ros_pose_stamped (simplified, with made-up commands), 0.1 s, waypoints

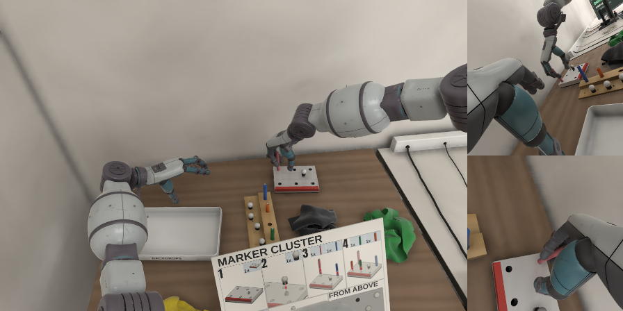R 870 -102 76, -6 -19 -98, 85 51 -15, 36, tips 22 31 153, 30 87 155, 5 88 155. L 824 250 121, 16 -47 -87, -27 83 -49, 119, tips 21 14 152, 30 -130 154, 6 -130 154. Base. Camera 28 240 931, 73 -14 -66, -24 -97 -6
right_pose: {position: {x: 0.8699, y: -0.1016, z: 0.0758}, orientation: {x: 0.484, y: 0.869, z: -0.099, w: 0.018}}
right_gripper: {position: 0.0360}
right_thumb: {thumb_x: 0.0218, thumb_y: 0.0308, thumb_z: 0.1530}
right_index: {index_x: 0.0304, index_y: 0.0866, index_z: 0.1547}
right_middle: {middle_x: 0.0052, middle_y: 0.0880, middle_z: 0.1550}
left_pose: {position: {x: 0.8236, y: 0.2496, z: 0.1210}, orientation: {x: -0.154, y: 0.955, z: -0.252, w: 0.042}}
left_gripper: {position: 0.1190}
left_thumb: {thumb_x: 0.0214, thumb_y: 0.0135, thumb_z: 0.1519}
left_index: {index_x: 0.0299, index_y: -0.1296, index_z: 0.1536}
left_middle: {middle_x: 0.0058, middle_y: -0.1301, middle_z: 0.1545}
base: {forward: 0.0000, left: 0.0000, turn_left: 0.000}

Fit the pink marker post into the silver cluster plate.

right_pose: {position: {x: 0.8725, y: -0.0998, z: 0.0817}, orientation: {x: 0.483, y: 0.870, z: -0.099, w: 0.021}}
right_gripper: {position: 0.0392}
right_thumb: {thumb_x: 0.0218, thumb_y: 0.0309, thumb_z: 0.1531}
right_index: {index_x: 0.0265, index_y: 0.0944, index_z: 0.1554}
right_middle: {middle_x: 0.0083, middle_y: 0.0858, middle_z: 0.1549}
left_pose: {position: {x: 0.8239, y: 0.2497, z: 0.1208}, orientation: {x: -0.154, y: 0.955, z: -0.252, w: 0.042}}
left_thumb: {thumb_x: 0.0213, thumb_y: 0.0135, thumb_z: 0.1519}
base: {forward: -0.0001, left: -0.0001, turn_left: 0.000}
